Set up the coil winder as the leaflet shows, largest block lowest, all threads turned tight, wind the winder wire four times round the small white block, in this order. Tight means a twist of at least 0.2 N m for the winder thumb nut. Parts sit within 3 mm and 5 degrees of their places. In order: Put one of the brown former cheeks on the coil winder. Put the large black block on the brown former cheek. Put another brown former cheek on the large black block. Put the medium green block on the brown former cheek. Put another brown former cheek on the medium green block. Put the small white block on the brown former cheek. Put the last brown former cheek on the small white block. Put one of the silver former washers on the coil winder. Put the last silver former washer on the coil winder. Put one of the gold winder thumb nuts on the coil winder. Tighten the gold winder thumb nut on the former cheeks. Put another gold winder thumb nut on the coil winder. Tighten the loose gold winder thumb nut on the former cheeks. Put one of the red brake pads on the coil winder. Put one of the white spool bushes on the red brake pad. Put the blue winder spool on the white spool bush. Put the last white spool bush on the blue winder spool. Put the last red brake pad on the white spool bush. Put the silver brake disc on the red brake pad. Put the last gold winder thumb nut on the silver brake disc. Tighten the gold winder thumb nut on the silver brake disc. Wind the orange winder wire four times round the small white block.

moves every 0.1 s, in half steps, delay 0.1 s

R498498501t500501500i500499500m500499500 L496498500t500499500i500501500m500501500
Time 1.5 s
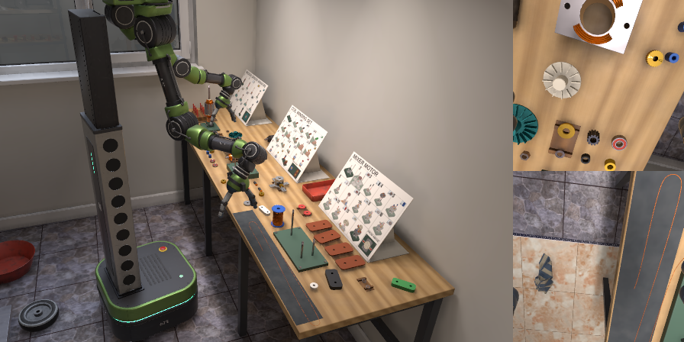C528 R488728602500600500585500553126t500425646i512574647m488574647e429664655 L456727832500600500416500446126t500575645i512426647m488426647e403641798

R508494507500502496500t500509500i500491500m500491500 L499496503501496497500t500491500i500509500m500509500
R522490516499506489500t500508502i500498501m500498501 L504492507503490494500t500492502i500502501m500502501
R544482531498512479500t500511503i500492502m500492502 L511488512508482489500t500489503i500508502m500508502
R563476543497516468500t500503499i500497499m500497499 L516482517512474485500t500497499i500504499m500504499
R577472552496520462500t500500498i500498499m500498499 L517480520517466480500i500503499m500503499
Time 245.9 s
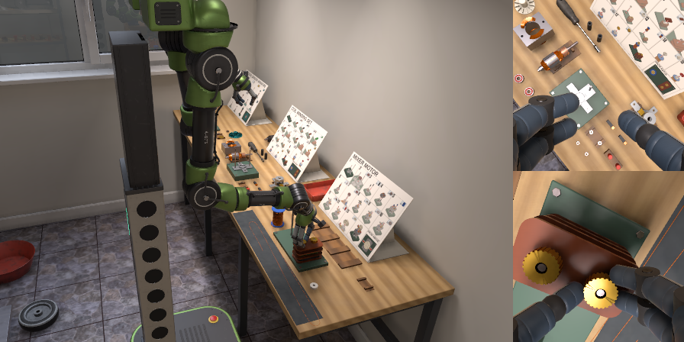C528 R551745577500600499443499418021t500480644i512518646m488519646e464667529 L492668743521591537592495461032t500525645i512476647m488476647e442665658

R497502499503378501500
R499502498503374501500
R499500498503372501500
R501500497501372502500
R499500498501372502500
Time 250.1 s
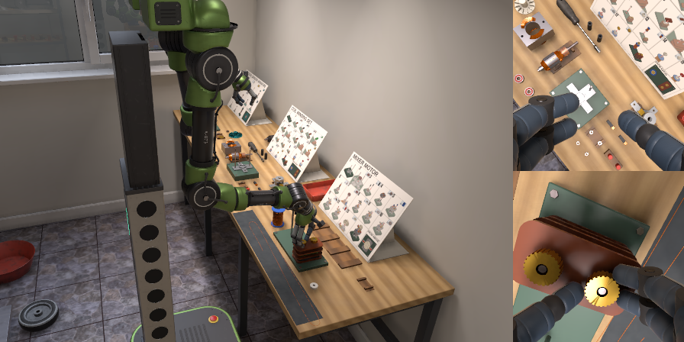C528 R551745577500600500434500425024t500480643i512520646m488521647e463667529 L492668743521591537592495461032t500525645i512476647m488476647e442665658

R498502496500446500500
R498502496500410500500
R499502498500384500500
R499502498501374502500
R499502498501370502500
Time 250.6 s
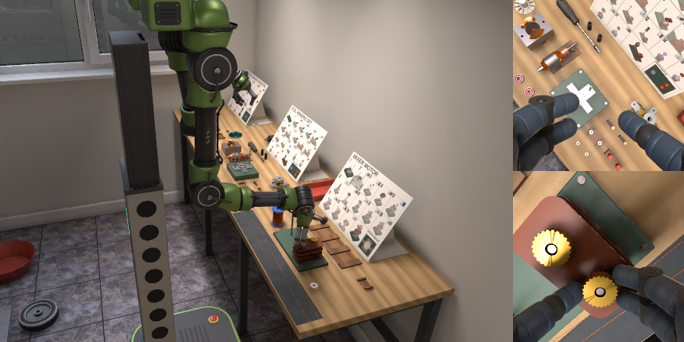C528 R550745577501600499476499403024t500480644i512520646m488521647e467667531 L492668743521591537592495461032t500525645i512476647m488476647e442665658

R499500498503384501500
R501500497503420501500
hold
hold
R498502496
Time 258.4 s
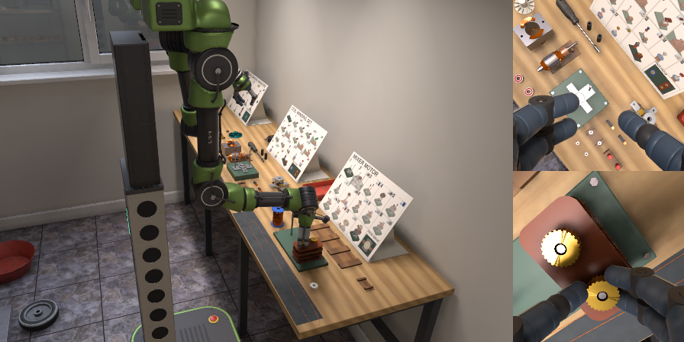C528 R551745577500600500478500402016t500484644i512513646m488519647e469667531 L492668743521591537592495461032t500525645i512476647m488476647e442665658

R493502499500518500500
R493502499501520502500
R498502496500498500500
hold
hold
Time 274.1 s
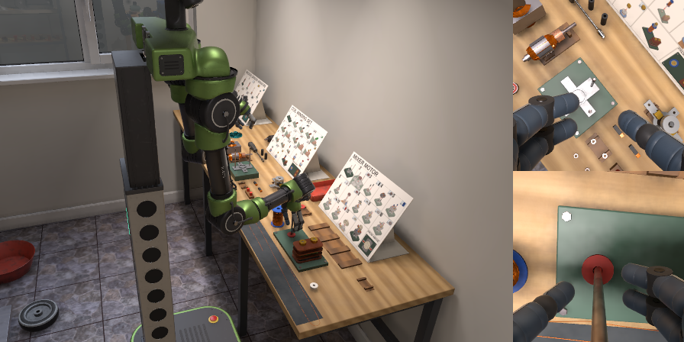C528 R543752612507600502551498414038t500472646i512527647m488527647e481697539 L492698743521591537592495461032t500525645i512476647m488476647e442695658

R498418496
R498422496
R498438496
R501462497
R501482497
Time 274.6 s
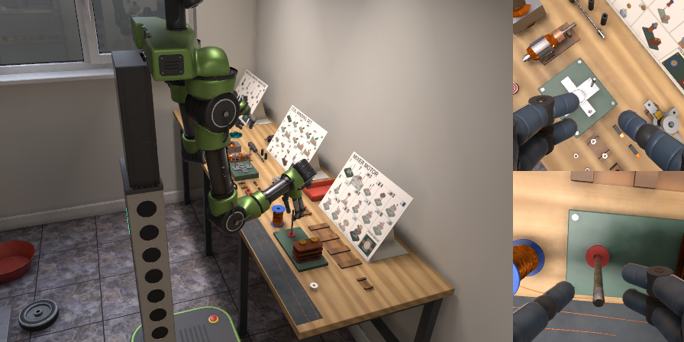C528 R543737612507600502551498414038t500472646i512527647m488527647e482697540 L492698743521591537592495461032t500525645i512476647m488476647e442695658

hold
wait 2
Rt500497501i500503501m500503501
Rt500486503i500514503m500514503
Rt500474503i500528503m500526503
Rt500460500i500540500m500539500
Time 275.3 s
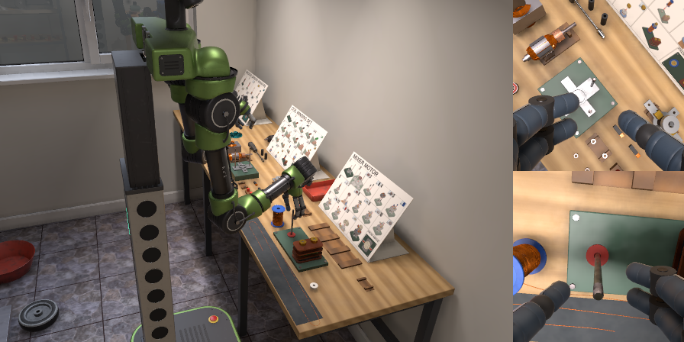C528 R543736612507600502551498414053t500464648i512534649m488534649e482697540 L492698743521591537592495461032t500525645i512476647m488476647e442695658

Rt500468498i500531498m500535497
Rt500480497i500521496
Rt500490497i500510497
hold
hold
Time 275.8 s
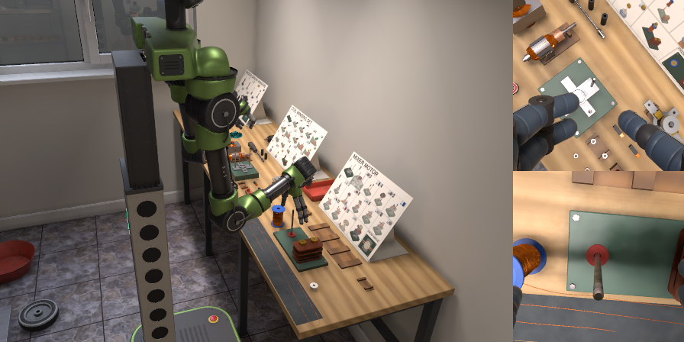C528 R543736612507600502551498414126t500427646i512572647m488573647e482697540 L492698743521591537592495461032t500525645i512476647m488476647e442695658

R497484506501502502500t500507500i500492500m500493500
R493466522501504502500t500512500i500488500m500489500
R488452549502508504500i500489500m500489500
R481448576502510504500t500510499i500490499m500490499
R476454601503512505500t500510499i500489499m500490499
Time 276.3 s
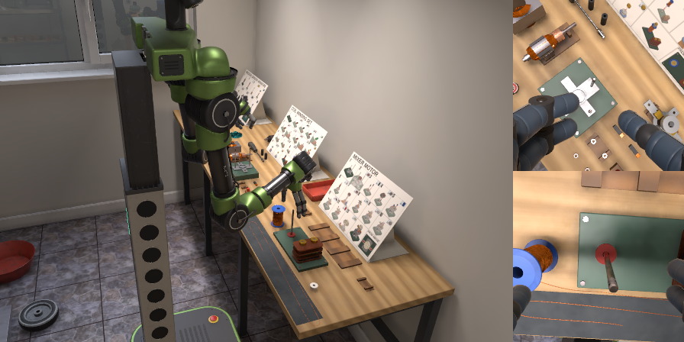C528 R542730617506600503549499413108t500437646i512562647m488562647e484696542 L492698743521591537592495461032t500525645i512476647m488476647e442695658

R471466617503514505500t500511500i500489500m500490500
R468482625503514505500t500511500i500488500m500489500
R468496628503514505500t500512498i500487496m500488498
R468516625503512505500t500511494i500488492m500489495
R468534620503512505500t500512488i500487485m500488488
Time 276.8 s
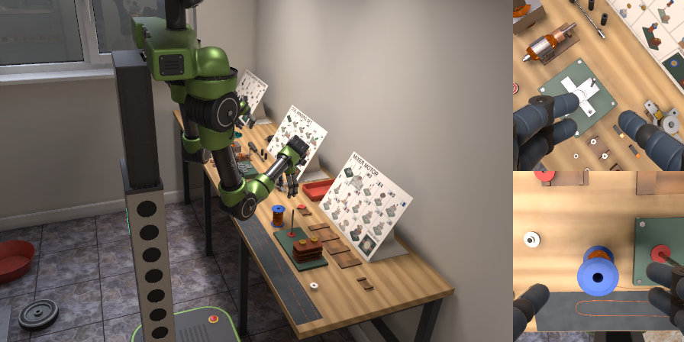C528 R536725641503600503541501409074t500453645i512543645m488545646e490693554 L492698743521591537592495461032t500525645i512476647m488476647e442695658

R470558611505512504500t500513486i500489488m500488486
R473576600505512504500t500512489i500489492m500489489
R477598582505510504500t500511494i500490497m500490494
R484610565504508503500t500500499i500501499m500501499
R488618542504508503500t500504499i500498499m500497499
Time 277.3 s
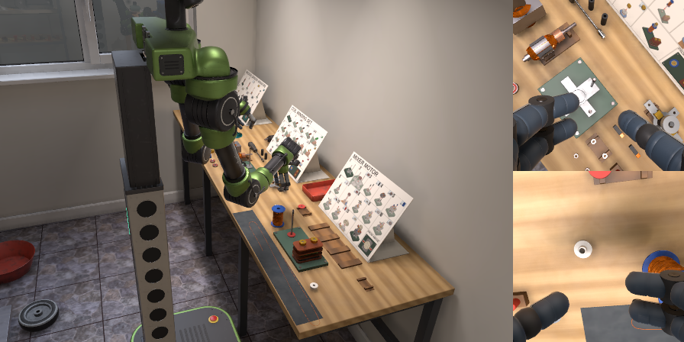C528 R531738663499600504533504406038t500471630i512526631m488528631e494689566 L492698743521591537592495461032t500525645i512476647m488476647e442695658

R492614524t500504500i500497500m500496500
R495594512t500503499i500498499m500498499
R498572501t500504498i500496499m500497499
R499542498502502499500t500501500i500499500m500499500
R500522496t500503500i500498500m500498500
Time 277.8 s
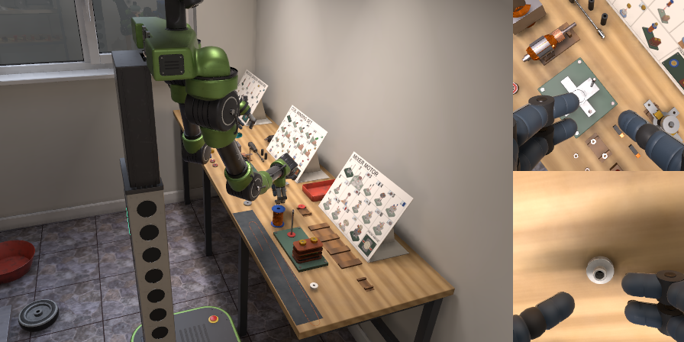C528 R530758669498600505530505405033t500475629i512524630m488525630e495686572 L492698743521591537592495461032t500525645i512476647m488476647e442695658

Rt500501501i500499501m500497501
Rt500501500i500499500m500499500
Rm500498500
Rm500499500
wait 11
R499514498
R499528498
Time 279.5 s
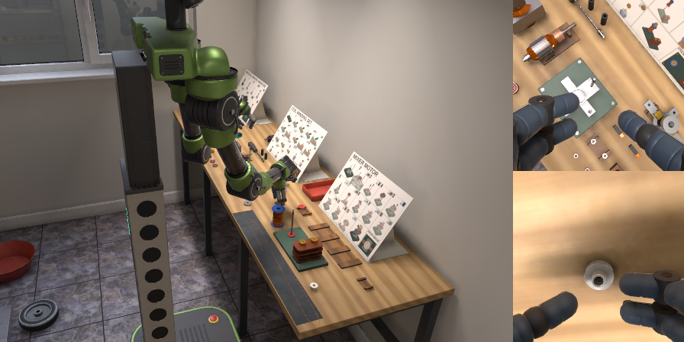C528 R530759668498600505530505405029t500477629i512523630m488522631e495686572 L492698743521591537592495461032t500525645i512476647m488476647e442695658

R499536498
R498534496
R500528496
R500524496
R500516496
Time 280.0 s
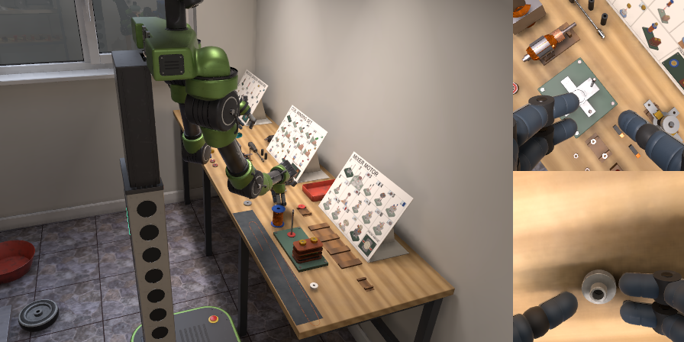C528 R530765669498600505530505405029t500477629i512523630m488522631e496684574 L492698743521591537592495461032t500525645i512476647m488476647e442695658

hold
hold
Rt500504500i500496500m500496500
Ri500495500m500495500
Rt500504500m500495500
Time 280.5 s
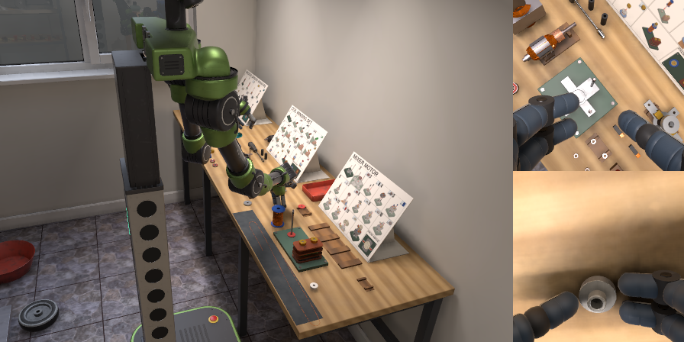C528 R530767669498600505530505405026t500478629i512521630m488521631e497684575 L492698743521591537592495461032t500525645i512476647m488476647e442695658

R498500496t500504500i500495500m500495500
Rt500504500i500495500m500495500
Rt500504501m500495500
Rt500504500i500501500m500500499
Rt500500501i500499500m500499499
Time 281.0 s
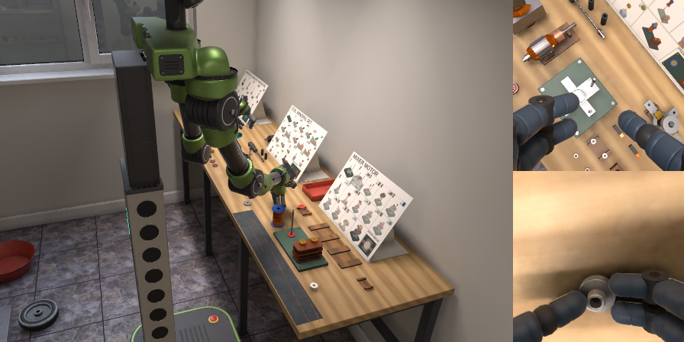C528 R530767669498600505530506405016t500483630i512516631m488516632e497684575 L492698743521591537592495461032t500525645i512476647m488476647e442695658

Rt500502498i500498499m500497498
Rt500502498i500496498m500495498
hold
hold
R498478496t500503499i500497499
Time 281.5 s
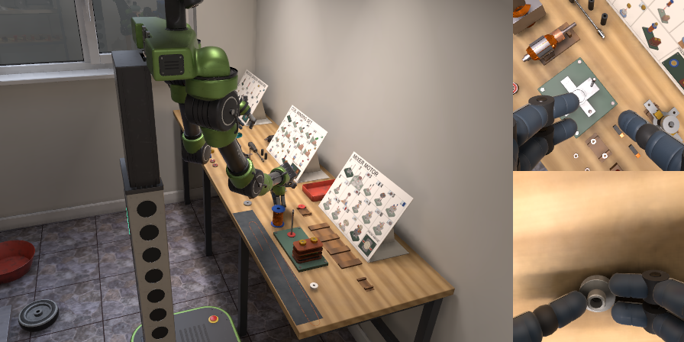C528 R530767669498600505530506405016t500483629i512516631m488516631e497684575 L492698743521591537592495461032t500525645i512476647m488476647e442695658

R500452491500498500500
R504420473502494499500
R512402449502492499500
R518398418500490500500
R524402399498488501500
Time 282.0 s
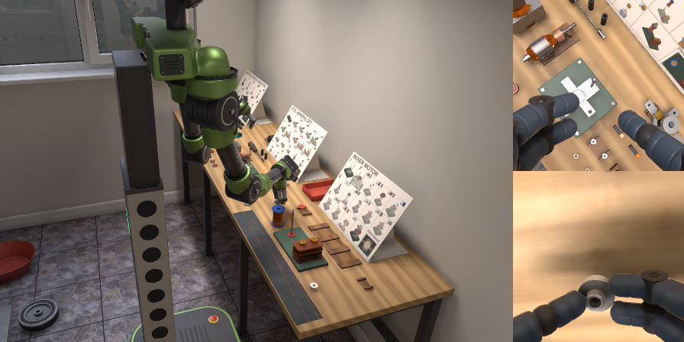C528 R531755664499600506533506406016t500483629i512515631m488515631e495687569 L492698743521591537592495461032t500525645i512476647m488476647e442695658

R527414384498488501500
R530422376498486501500
R530430371498486501500
R530436367498486501500
R532442363498486501500
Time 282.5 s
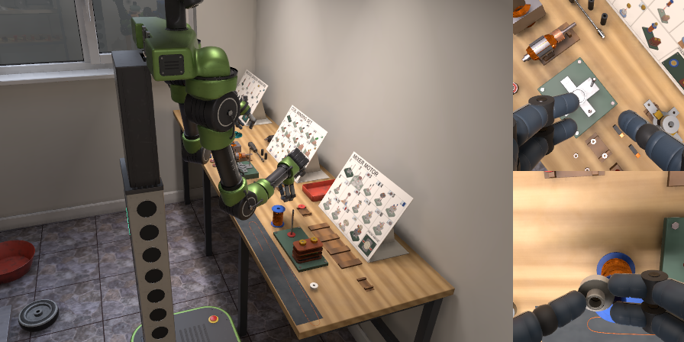C528 R536738641498600506541506409016t500483629i512515631m488515631e491693555 L492698743521591537592495461032t500525645i512476647m488476647e442695658

R532450363498484501500
R531460371498484501500
R526476387498486501500
R519498420498488501500
R511518451
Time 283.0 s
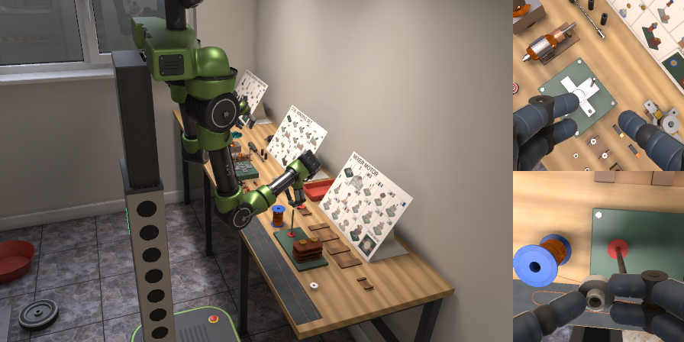C528 R542729616497600506550506413016t500483629i512515631m488515631e487696544 L492698743521591537592495461032t500525645i512476647m488476647e442695658

R506520477
R502514490
Rt500504498m500498499
hold
hold
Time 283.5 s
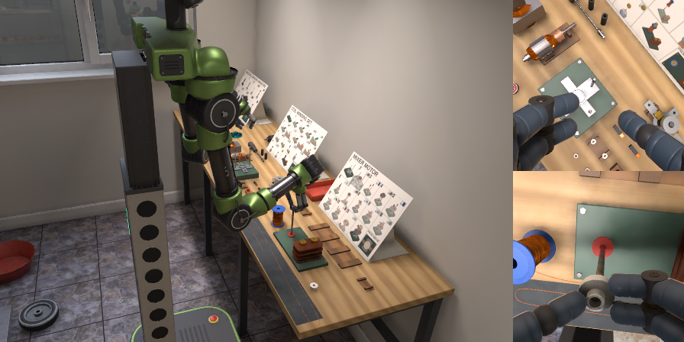C528 R543732612497600505552506415016t500483629i512515631m488515631e486696542 L492698743521591537592495461032t500525645i512476647m488476647e442695658

R500502496
R500506496
R500510496
R500514496
R500514496
hold
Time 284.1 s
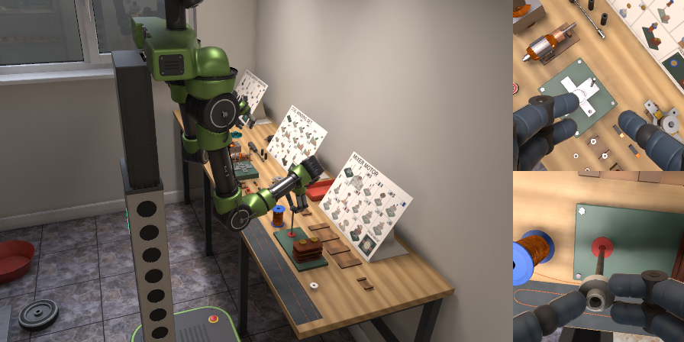C528 R543733612497600505552506415016t500483629i512515631m488515631e486696542 L492698743521591537592495461032t500525645i512476647m488476647e442695658

R498506496
hold
hold
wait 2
R498522496
R498542496
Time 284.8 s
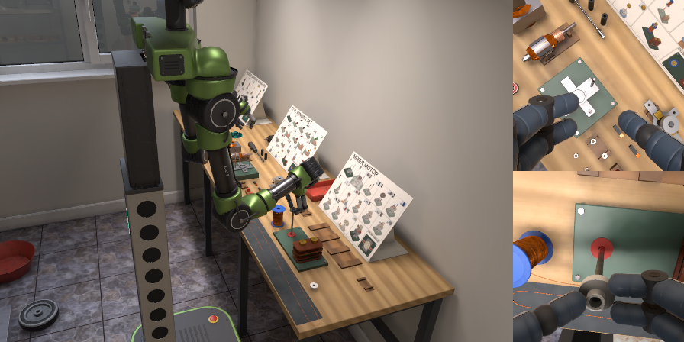C528 R543734612497600505552506415016t500483629i512515631m488515631e486696542 L492698743521591537592495461032t500525645i512476647m488476647e442695658

R498564496
R498574496
R498578496
R498572496i500498499m500498500
R498558496t500501500i500499500m500499500
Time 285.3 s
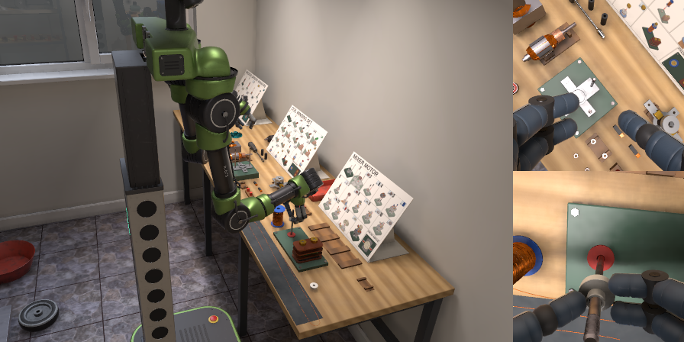C528 R543746612497600505552506415016t500483629i512516631m488515631e485696541 L492698743521591537592495461032t500525645i512476647m488476647e442695658

R498542496t500499500i500501500m500501500
R500526496t500497500i500502500m500502500
Rt500496500i500504500m500504500
R501504497t500495500i500506500m500506500
hold
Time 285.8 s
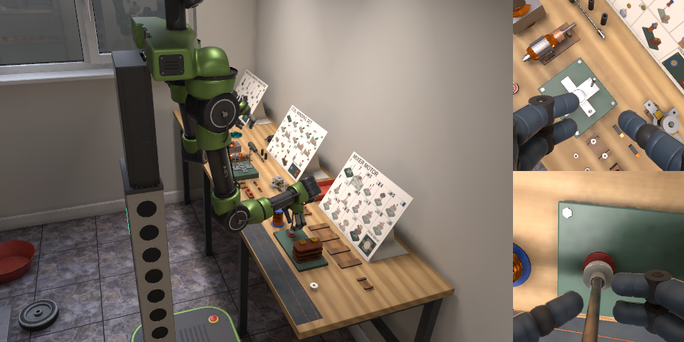C528 R543753612497600505552506415021t500480629i512518631m488518631e485696541 L492698743521591537592495461032t500525645i512476647m488476647e442695658

hold
hold
hold
R498480496m500500499 L507500478496500502500t500504500i500496500m500496500
R498454496 L515504456493502504500t500513500i500487500m500488500
R499420498 L526512425489502506500t500515500i500485500m500486500
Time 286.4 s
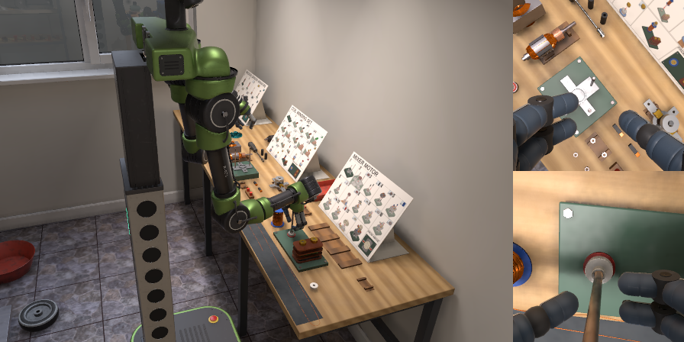C528 R543752612497600505552506415028t500477629i512522631m488522631e485696541 L492698742520591536592495461035t500526645i512475647m488474647e442695658

R502396495502500499500 L536524400488504507500
R507382478503506496500 L541534384488504507500
R516380458504514491500 L545540375488504507500
R526390432507522487500 L546544372488504507500
R535402412508526485500 L546546372488502507500
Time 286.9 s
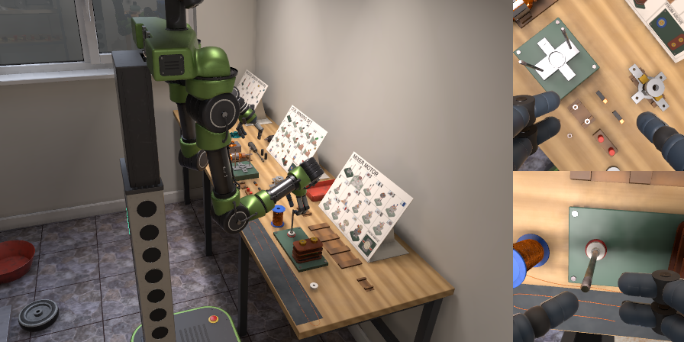C528 R545730609500600507548506413028t500477629i512522631m488522630e484696541 L500703722517595528591496459062t500540645i512461647m488462647e441697648

R543418396508526485500 L546548372488502507500
R547428387506526486500 L546548372489502506500
R550436384505526484500 L547550374489504506500
R550440381505526484500 L547552374489504506500
R551444378502526483500 L545552375489504506500
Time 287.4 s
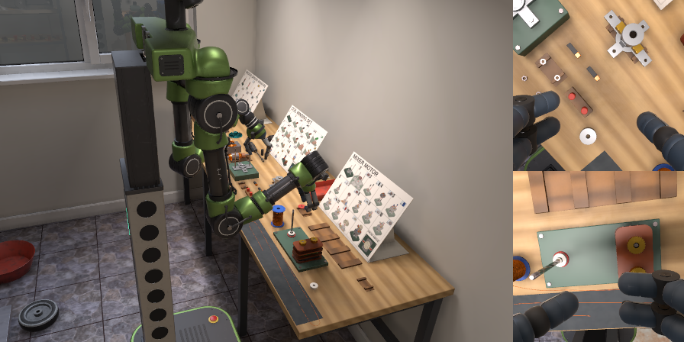C528 R554713588513599511532506406028t500477629i512522631m488522630e480697536 L509713696512597520591497458062t500540645i512461646m488462647e434697635

R553448377502526483500 L544552373489502506500
R552452376502526483500 L544552373489502506500
R554456375502528483500 L545554375489504506500
R554458375501528481500 L545554375489504506500
R555462376501530481500 L545556375488504507500
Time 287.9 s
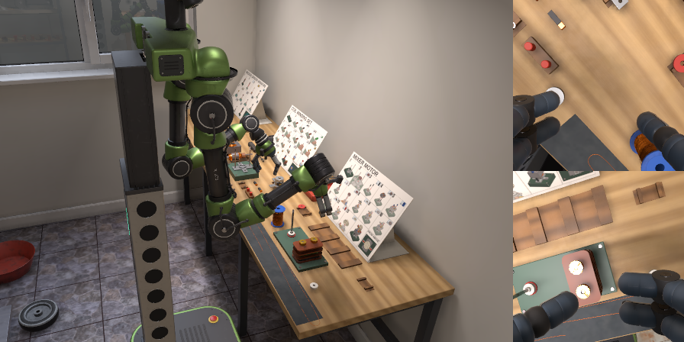C528 R564703564526596510515507401028t500477629i512522631m488522630e480697533 L518723671508599513590499456062t500540645i512461646m488462647e426697632

R552468380499530480500 L545556375488502507500
R548476389499530480500 L544556377488502507500
R536490413498526483500 L542556383488502507500
R523500441497520486500 L539554394488504507500
R511504469498512492500 L531548416489504506500
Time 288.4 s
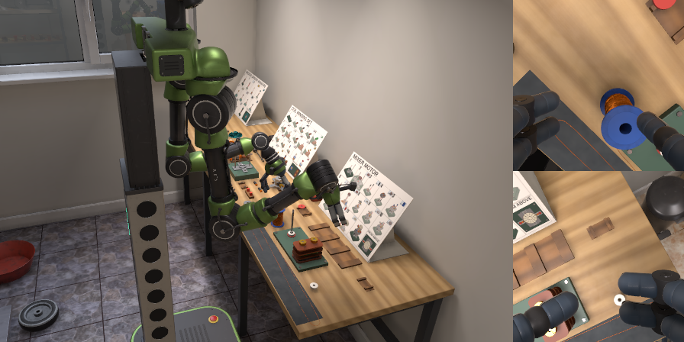C528 R574697542540592504496506400028t500477629i512522631m488522630e483697531 L527735647503600506589500455062t500540645i512461646m488462647e427697635

R503504485 L522540439489502506500
L513526464
hold
hold
hold
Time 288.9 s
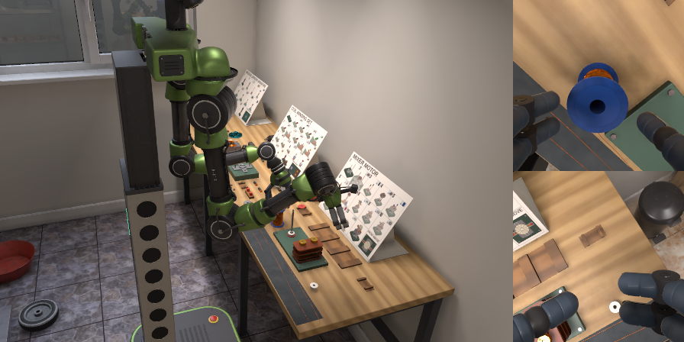C528 R575697540542591502493506400028t500477629i512522631m488522630e481697531 L530741637500600501589501454062t500540645i512461646m488462647e431697636

hold
hold
hold
R499504498
R500504500
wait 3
L498516496
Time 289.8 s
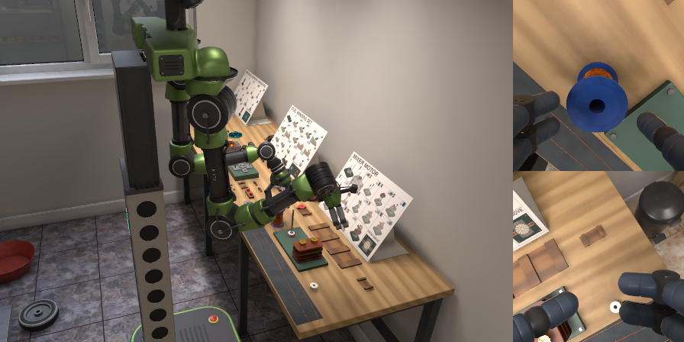C528 R575697540542591502493505400028t500477629i512522631m488522630e481697531 L530741637500600500589500454062t500540645i512461646m488462647e431697636

L499532494
L499544494
L499548494499502498500
L498546496
L499542498
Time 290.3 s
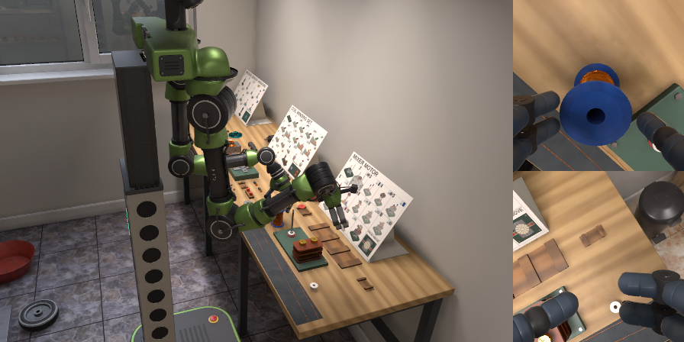C528 R575697540542591502493506400028t500477629i512522631m488522630e481697531 L530747637500600500588500453062t500540645i512461646m488462647e430697636

L499530498
hold
hold
Lt500496500i500504500m500504500
Lt500495500i500505500m500505500
Lt500495500i500505500m500505500
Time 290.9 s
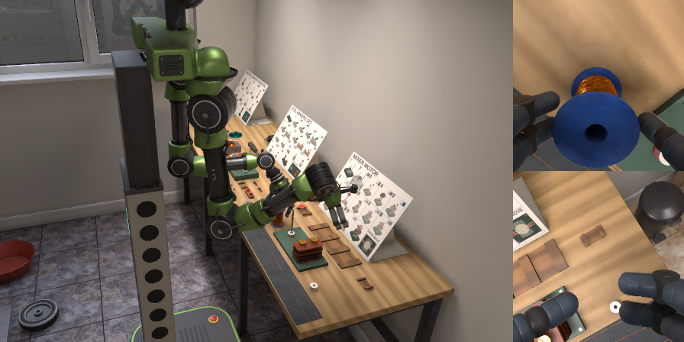C528 R575697540542591502493506400028t500477629i512522631m488522630e481697531 L530752637500600500588499453061t500540645i512461647m488462647e429697636

Lt500495500i500505500m500505500
Lt500495500i500505500m500505500
Lt500495500i500505500m500506500
Lt500495500i500505500m500506500
Lt500495500i500505500m500506500
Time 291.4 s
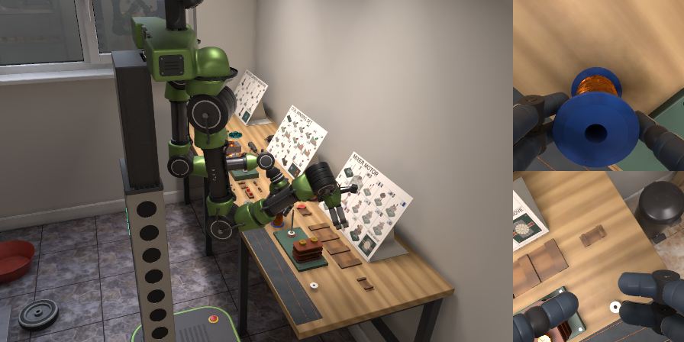C528 R575697540542591502493506400028t500477629i512522631m488522630e481697531 L530752637501600500588499453044t500531646i512469647m488470647e429697636

Lt500495500i500505500m500506500
Lt500499500i500501500m500501499
Lt500495498i500504499m500505498
R500504496 Lt500489497i500508498m500510497
Lt500484495i500512497m500513497
Lm500513497
Li500512497m500513497
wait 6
L498478496
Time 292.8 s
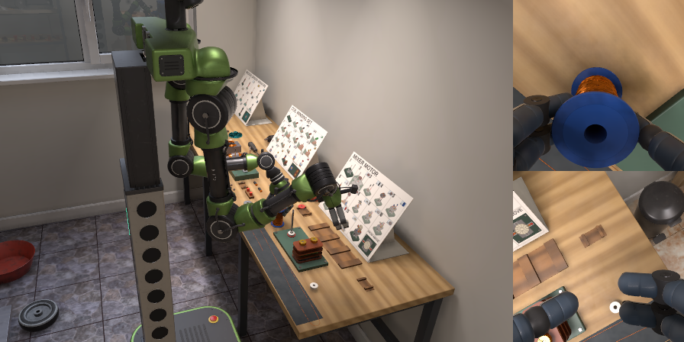C528 R575698540542591502493505400028t500477629i512522631m488522630e481697531 L530752637500600500588500453037t500526645i512473646m488473647e429697636

L500452496
L503418489500506500500
L507394483500510500500
L514374470500516500500
L521368458500522500500
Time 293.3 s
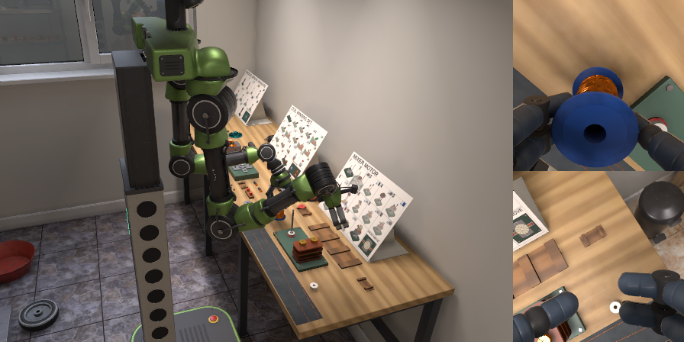C528 R575698540542591502493505400028t500477629i512522631m488522630e481697531 L531740635501600500587499450036t500526645i512473646m488473647e431697636

L529372444500526500500
L535382430501532502500
L542396417501536502500
L546414408500540500500
L543450414500538500500
